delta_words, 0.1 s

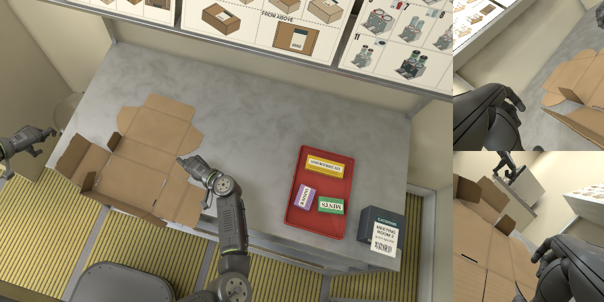R -112 1043 373, -37 87 32, -67 -49 56, 32, tips 13 9 94, 13 70 94, 5 36 62, -8 34 55, -18 33 50. L -537 947 420, 20 95 24, -63 31 -72, 35, tips 12 -7 93, 12 -72 95, 6 -37 63, -8 -34 56, -18 -33 50. Base. Camera 1829, 2 92 39, 100 -2 0

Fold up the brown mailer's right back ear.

R right 11 down 40 away 20 tipaway 2 cw 3 tipleft 3 open 3t500498500i500502500m500500500r500500500l500500500 L right 26 up 12 near 7 tipnear 2 cw 11 tipleft 6 close 1t500500500m500500500l500500500 B500500500
